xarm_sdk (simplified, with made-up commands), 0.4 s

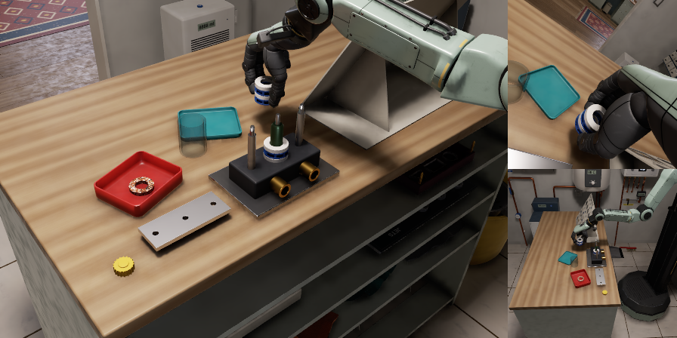R 713 -76 100, 1 -1 -100, 90 -43 1, 37, tips 20 28 148, 31 83 150, 8 83 149, -13 52 67. Camera 208 685 628, 45 -64 -62, -81 -58 2
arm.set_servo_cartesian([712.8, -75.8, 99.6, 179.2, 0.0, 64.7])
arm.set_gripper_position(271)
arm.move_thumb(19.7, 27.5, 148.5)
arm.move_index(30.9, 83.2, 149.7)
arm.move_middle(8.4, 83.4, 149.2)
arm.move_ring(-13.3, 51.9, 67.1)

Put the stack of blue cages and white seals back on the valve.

arm.set_servo_cartesian([666.8, -24.8, 158.1, 179.7, 0.1, 70.2])
arm.set_gripper_position(161)
arm.move_thumb(20.7, 38.3, 146.5)
arm.move_index(30.3, 78.1, 148.7)
arm.move_middle(8.2, 78.9, 148.0)
arm.move_ring(-13.3, 52.0, 67.0)
